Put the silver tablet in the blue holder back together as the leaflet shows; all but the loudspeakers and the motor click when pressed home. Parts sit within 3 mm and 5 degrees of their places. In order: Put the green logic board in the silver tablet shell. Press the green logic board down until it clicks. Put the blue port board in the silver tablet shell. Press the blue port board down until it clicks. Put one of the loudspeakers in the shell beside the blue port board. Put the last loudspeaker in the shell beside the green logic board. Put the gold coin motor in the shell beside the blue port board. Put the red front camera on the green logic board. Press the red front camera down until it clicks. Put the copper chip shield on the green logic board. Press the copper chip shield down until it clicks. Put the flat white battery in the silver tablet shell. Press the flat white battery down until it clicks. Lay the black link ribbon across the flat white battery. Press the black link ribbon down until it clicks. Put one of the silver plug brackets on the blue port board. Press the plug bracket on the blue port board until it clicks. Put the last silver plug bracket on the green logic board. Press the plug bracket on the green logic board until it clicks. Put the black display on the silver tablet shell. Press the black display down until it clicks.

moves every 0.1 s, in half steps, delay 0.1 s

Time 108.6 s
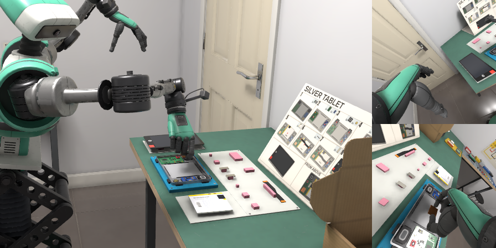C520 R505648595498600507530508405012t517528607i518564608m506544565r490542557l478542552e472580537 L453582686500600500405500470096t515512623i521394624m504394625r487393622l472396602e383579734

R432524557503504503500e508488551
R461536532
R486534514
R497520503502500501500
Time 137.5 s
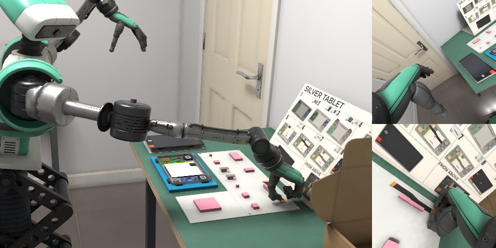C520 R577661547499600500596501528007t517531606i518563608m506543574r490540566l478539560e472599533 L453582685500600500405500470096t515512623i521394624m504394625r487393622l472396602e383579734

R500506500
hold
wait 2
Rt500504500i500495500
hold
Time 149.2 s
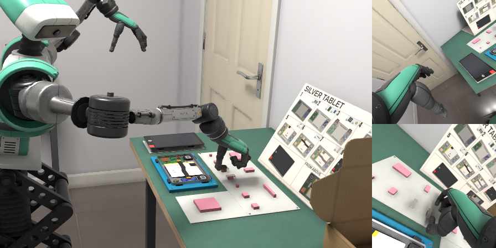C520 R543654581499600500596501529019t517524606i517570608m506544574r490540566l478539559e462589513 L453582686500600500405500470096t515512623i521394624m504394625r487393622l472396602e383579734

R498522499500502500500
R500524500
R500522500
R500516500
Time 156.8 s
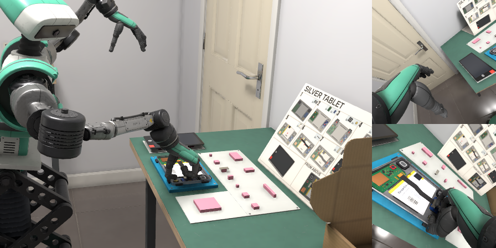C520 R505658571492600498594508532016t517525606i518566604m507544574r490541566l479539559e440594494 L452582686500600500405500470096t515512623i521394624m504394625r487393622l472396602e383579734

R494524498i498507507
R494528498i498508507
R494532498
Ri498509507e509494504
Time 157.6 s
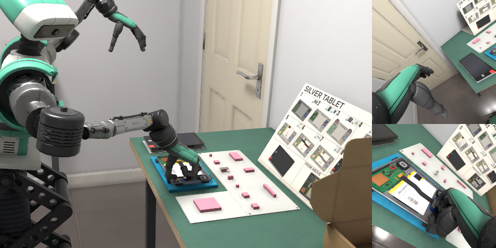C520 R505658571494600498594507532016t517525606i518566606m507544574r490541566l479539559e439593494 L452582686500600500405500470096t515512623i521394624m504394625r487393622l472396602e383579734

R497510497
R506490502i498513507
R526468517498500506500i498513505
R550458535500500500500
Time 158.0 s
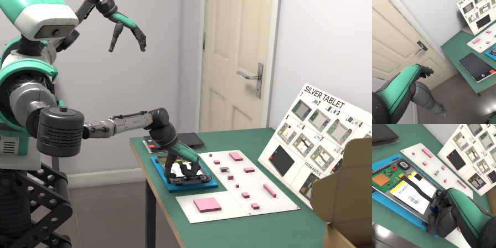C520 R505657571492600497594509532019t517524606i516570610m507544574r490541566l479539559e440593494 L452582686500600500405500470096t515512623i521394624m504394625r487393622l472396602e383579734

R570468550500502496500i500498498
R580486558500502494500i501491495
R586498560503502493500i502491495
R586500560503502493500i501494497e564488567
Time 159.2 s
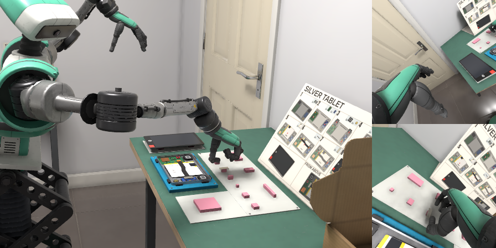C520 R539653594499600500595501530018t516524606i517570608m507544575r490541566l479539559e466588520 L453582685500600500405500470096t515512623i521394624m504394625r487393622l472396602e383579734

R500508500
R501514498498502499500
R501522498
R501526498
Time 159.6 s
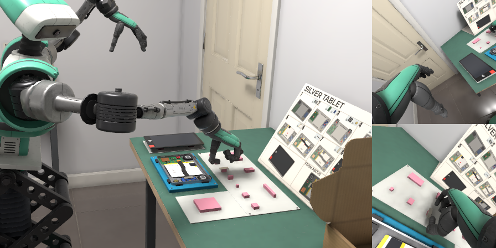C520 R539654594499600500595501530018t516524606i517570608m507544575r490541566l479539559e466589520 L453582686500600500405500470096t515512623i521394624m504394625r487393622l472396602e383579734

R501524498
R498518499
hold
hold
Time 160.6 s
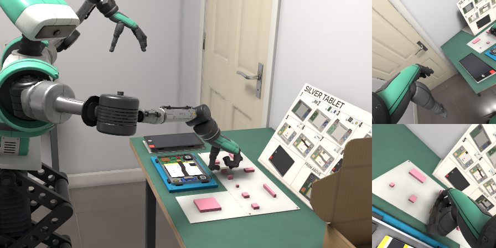C520 R539660594500600499596501529016t517525607i517567608m507544575r490541566l479539559e466591520 L453582686500600500405500470096t515512623i521394624m504394625r487393622l472396602e383579734

Rt500503500i500495500
Rt500499499i500498499
Rt500502499i500497498m500500497r500500498l500500498
Rr500500497l501500497
Rt500505499i501496499m500500497
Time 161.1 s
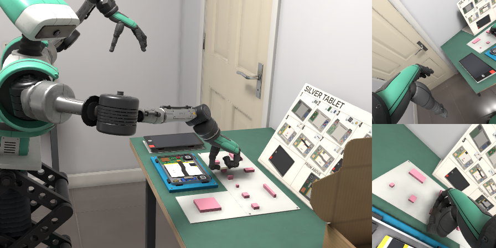C520 R539659594500600499596500529014t517525606i517564608m507544574r490541566l479539559e466591520 L453582686500600500405500470096t515512623i521394624m504394625r487393622l472396602e383579734

Rt500503499m500500497r500500497l501501497
Ri501495498m500500497r500500497
Rm500500497l500500498
R500492500m500500497r500500497l500500498
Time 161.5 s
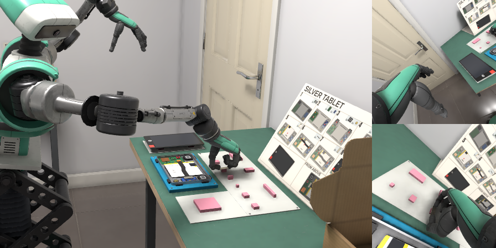C520 R539659594500600499596500529013t517527607i518565608m507544570r490541561l479540555e466590520 L453582685500600500405500470096t515512623i521394624m504394625r487393622l472396602e383579734

R497472501
R477458508t500503498m500500497r499501498l500501498
R439458517e485478479
R407472527
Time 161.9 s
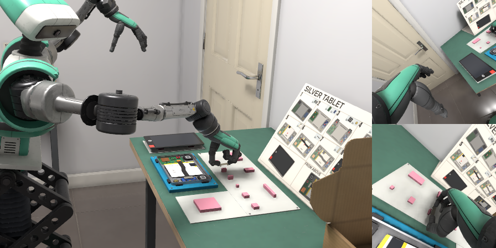C520 R539656594500600499596500529013t518527607i518565608m507544567r491540559l479540553e465589519 L453582686500600500405500470096t515512623i521394624m504394625r487393622l472396602e383579734

R393486530m500501499r500501499
R388500532
R388504531502502501500
R405512526e498500495
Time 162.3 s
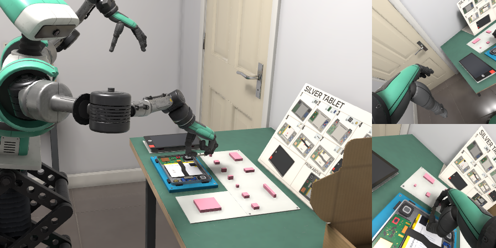C520 R517651600500600499596500529013t518527607i518565608m507544564r490542558l479541552e462587515 L452582686500600500405500470096t515512623i521394624m504394625r487393622l472396602e383579734

R439524518e504502506
R470526510
R490514503
hold
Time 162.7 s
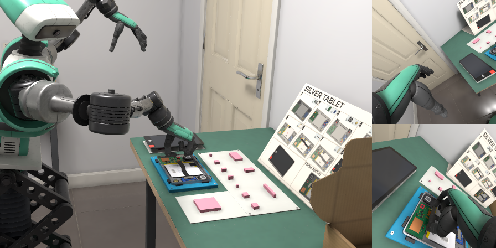C520 R504655604501600500596499528013t518527607i518565608m507545564r490542557l479541552e462588515 L453582686500600500405500470096t515512623i521394624m504394625r487393622l472396602e383579734

hold
hold
R500502500496500499500
R499504502494500498500
R497508501493498497500
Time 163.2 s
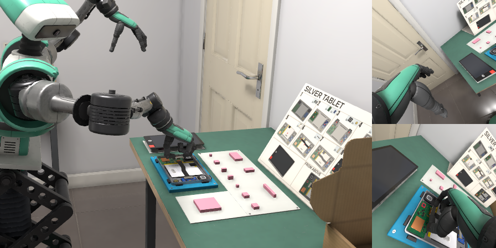C520 R503655604500600500596500528013t518527607i518565608m507545564r490542557l479541552e463588515 L453582686500600500405500470096t515512623i521394624m504394625r487393622l472396602e383579734

R497510501493498497500
R498512499
R500510500
hold
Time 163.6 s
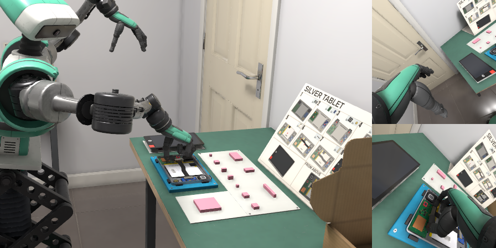C520 R503657604502600495596499529013t518527607i518565608m507545564r490542557l479541552e464589517 L453582686500600500405500470096t515512623i521394624m504394625r487393622l472396602e383579734

hold
hold
Rt499502499i500497499
Rt501500500i500499500
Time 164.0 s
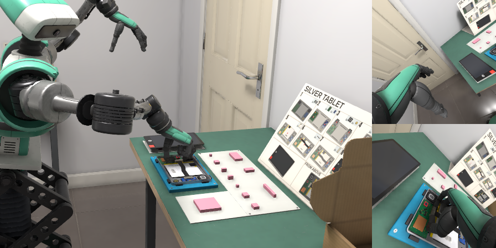C520 R503658604502600495596499529013t518527607i518565608m507545564r490542557l479541552e464589517 L453582686500600500405500470096t515512623i521394624m504394625r487393622l472396602e383579734

Rt500499500i500501500
Rt500498500i500502500
Rt500497500i500503500
Ri500503500m500500501r500500501l500500501
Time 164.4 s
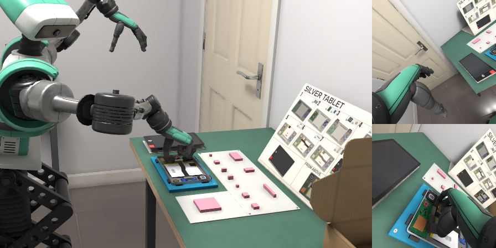C520 R503658604502600495596499529015t518526607i517566608m507545564r490542557l479541552e464589517 L453582686500600500405500470096t515512623i521394624m504394625r487393622l472396602e383579734

Rt499500500m500499505r500499504l500500503
Rm500500506l500499503
R498496499m500500506
R496488499499500502500m500500505r500500502l500500502
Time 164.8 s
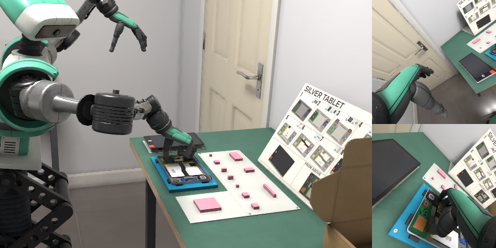C520 R503658604502600495596499529018t518524607i517569608m507544567r490541560l478541554e464589517 L453582686500600500405500470096t515512623i521394624m504394625r487393622l472396602e383579734

R489486496500500506500r500500502l500500502
R474490490502500516500r500500502
R469494485503500519500m500500501r500500502l500500502
R477496488503502514500r500500502
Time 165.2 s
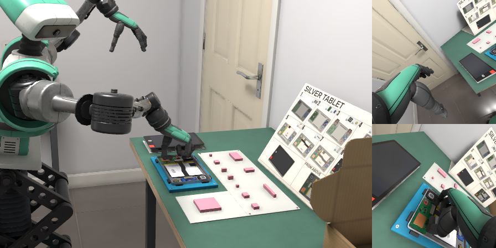C520 R501656603499600495596502529017t517525607i517569608m507544573r490541563l478540557e463588515 L453582686500600500405500470096t515512623i521394624m504394625r487393622l472396602e383579734

R488498493501500509500r500500502
R494498498500500504500l501500501
Rr500499501
Rl501499501
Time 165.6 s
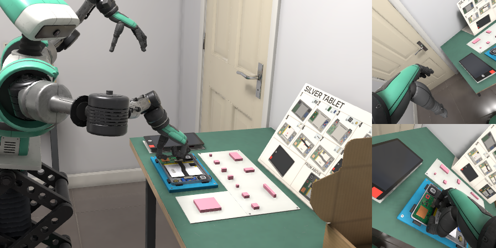C520 R497656601490599497595511529017t517525607i517569608m507544574r490541565l478540559e461588513 L453582686500600500405500470096t515512623i521394624m504394625r487393622l472396602e383579734

hold
R500502500
R500504500
R498510499
R498514499
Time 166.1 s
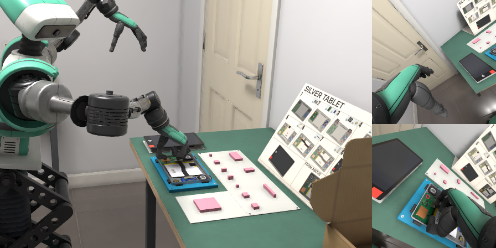C520 R497656601490599497595511529017t517525607i517569608m507544574r490540566l479539559e461588513 L453582686500600500405500470096t515512623i521394624m504394625r487393622l472396602e383579734

R498516499
R499520497i499500500
R499524497i499501501
R497524497499500504500
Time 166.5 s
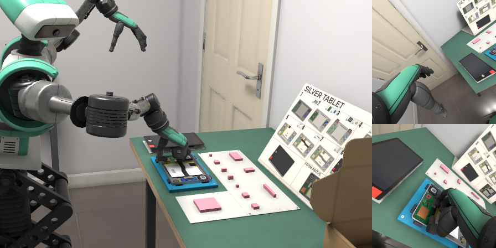C520 R497658602491600497595509529016t517525607i518567605m507544574r490540566l479539559e461589513 L452582685500600500405500470096t515512623i521394624m504394625r487393622l472396602e383579734

R495524496i499503504
Ri498504505
Ri498505506
Ri498505507
Ri498506507
R495524496i498507508e505498509
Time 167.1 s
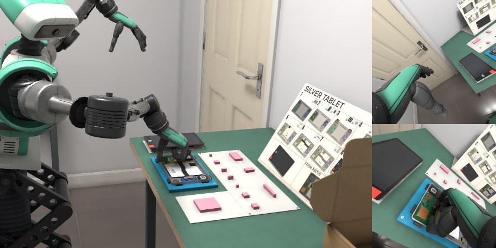C520 R497658602492600498595508529015t517525607i518566604m507544574r490540566l479539559e461590513 L452582686500600500405500470096t515512623i521394624m504394625r487393622l472396602e383579734

R495530496i498508508
R495532496
Ri497509508
Ri497510508
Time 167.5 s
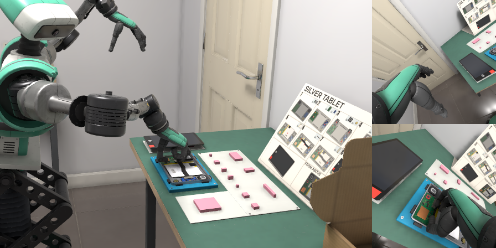C520 R497658602493600499596507529015t517525607i518566606m507544574r490540566l479539559e461589513 L452582685500600500405500470096t515512623i521394624m504394625r487393622l472396602e383579734

R495532496i497511508
hold
R495522496
R495502496i497512508
R497482501497492507500
R499466513499482504500i498510505
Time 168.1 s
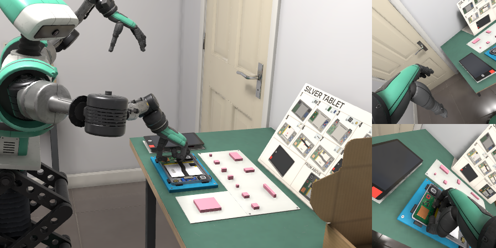C520 R497657602492600498595508529017t517525607i517569609m507544574r490540566l479539559e461589513 L452582686500600500405500470096t515512623i521394624m504394625r487393622l472396602e383579734

R502462527501470503500i499507502
R500472539502464501500i501495496
R500484543503462499500i502492494
R500494543503460497500i502492495e511492515
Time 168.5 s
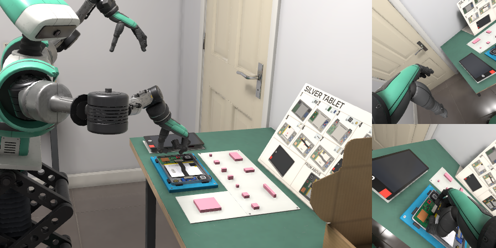C520 R497651606491600497589510546021t517525607i515577613m507544574r490540566l479539559e462587514 L453582685500600500405500470096t515512623i521394624m504394625r487393622l472396602e384579734

R501498541505460498500
R501500541505460498500
R499500540504462500500
R499500540504462500500
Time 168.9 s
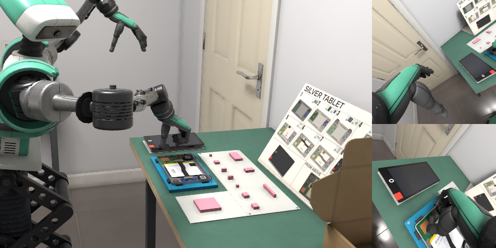C520 R497650615493600497572507569017t517525607i517569608m507544574r490540566l479539559e464586517 L453582686500600500405500470096t515512623i521394624m504394625r487393622l472396602e384580734

R500500539505462498500
R501500539505460498500
R500500539505460498500
R499500540505460498500e515500532
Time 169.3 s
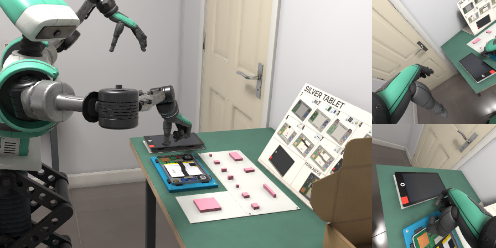C520 R497650623495600498551505586017t517525607i517569608m507544574r490540566l479539559e467587522 L453582686500600500405500470096t515512623i521394624m504394625r487393622l472396602e384580734

R499500540503460497500e516504535
R501500541503462497500e516510535
R500502539504462500500e516520535
R501500539505460498500
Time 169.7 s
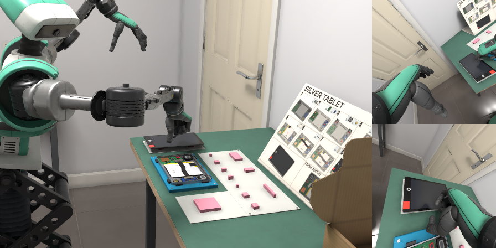C520 R497650631496600499525502597017t517525607i517569608m507544574r490540566l479539559e470588529 L452582685500600500405500470096t515512623i521394624m504394625r487393622l472396602e383579734

R501500541505460498500
R498500547505460498500
R500502548503460497500
R499504545503462497500
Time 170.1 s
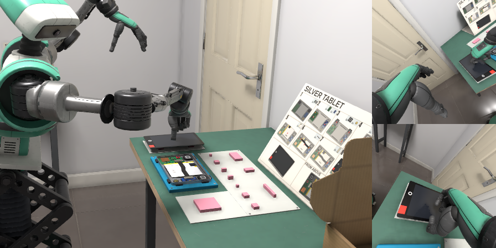C520 R497651639497600501501499600017t517525607i517569608m507544574r490540566l479539559e473593537 L453582685500600500405500470096t515512623i521394624m504394625r487393622l472396602e383579734

R500508532503466497500
R500510517503476499500
R500508506503486499500
hold
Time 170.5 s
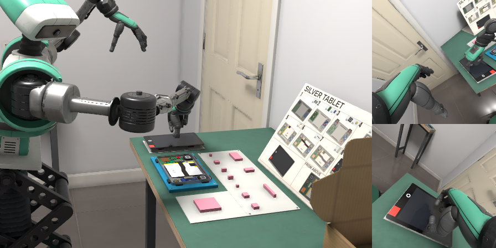C520 R497652647498600503474497597017t517525607i517569608m507544574r490540566l479539559e475598547 L453582686500600500405500470096t515512623i521394624m504394625r487393622l472396602e383579734

R500500500500498500500
R500500500
hold
Rt500499501i499503501m500500501
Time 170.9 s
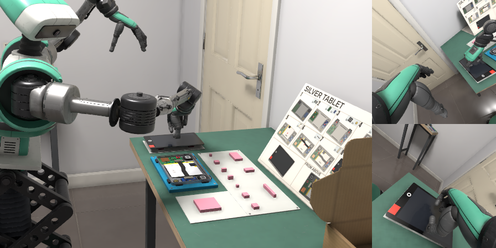C520 R497652647498600503471496596017t517525607i517569608m507544574r490540566l479539559e475598548 L453582685500600500405500470096t515512623i521394624m504394625r487393622l472396602e383579734

Rt501489510i499516506m499504513r500501505l500500501
Rt501469514i500538507m498525534r498508526l500500515
Rt499451505i502549500m497564537r494544548l497519540
Rt497451490i505542493m499578520r498576538l492561539
